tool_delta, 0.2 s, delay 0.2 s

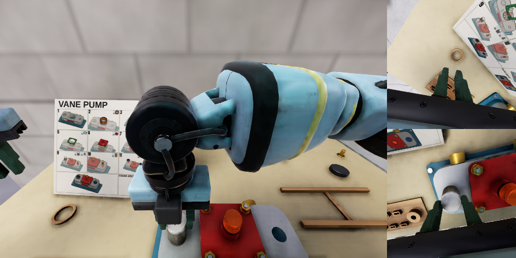R -32 282 136, 0 100 -2, 100 0 1, 39. L -386 221 205, 0 100 1, 87 0 50, 14. Base. Camera 406, 0 51 86, 100 0 0

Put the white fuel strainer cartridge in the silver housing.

R500500525500500500490 L500500500 B500500500
